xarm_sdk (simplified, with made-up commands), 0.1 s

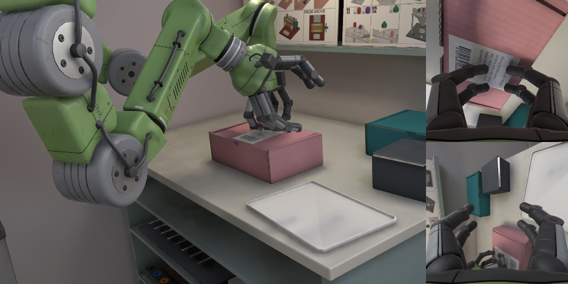R 471 -157 1064, 69 -29 -66, -70 -5 -71, 79, tips 18 -47 147, 18 48 147, -18 48 147, -18 -48 147. L 558 50 960, 1 -4 -100, 94 34 0, 26, tips 18 21 131, 18 -21 131, -18 -21 131, -18 21 131. Base. Camera -110 -805 1273, 49 82 -29, 84 -53 -12
right.set_servo_cartesian([471.1, -156.5, 1064.4, -133.0, -13.9, -100.2])
right.set_gripper_position(535)
right.move_thumb(18.2, -47.3, 146.9)
right.move_index(18.4, 48.0, 146.9)
right.move_middle(-18.4, 48.0, 147.1)
right.move_ring(-18.4, -47.9, 147.0)
left.set_servo_cartesian([557.6, 49.7, 960.4, -180.0, 2.5, 109.6])
left.set_gripper_position(177)
left.move_thumb(18.3, 21.3, 130.6)
left.move_index(18.4, -21.0, 131.0)
left.move_middle(-18.4, -20.8, 130.6)
left.move_ring(-18.4, 20.7, 130.7)
base.move(0.0, 0.0, 0.0)

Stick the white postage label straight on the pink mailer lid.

right.set_servo_cartesian([471.1, -155.8, 1063.6, -133.1, -13.9, -100.6])
right.set_gripper_position(539)
right.move_thumb(18.2, -47.6, 146.9)
right.move_index(18.4, 48.4, 146.9)
right.move_middle(-18.4, 48.4, 147.1)
right.move_ring(-18.4, -48.3, 147.0)
left.set_servo_cartesian([545.2, 50.6, 953.5, -182.8, 1.2, 109.7])
left.set_gripper_position(180)
left.move_thumb(18.5, 21.3, 130.8)
left.move_index(18.4, -21.1, 131.0)
left.move_middle(-18.4, -20.9, 130.5)
left.move_ring(-18.4, 20.8, 130.6)
base.move(0.0, 0.1, 0.0)
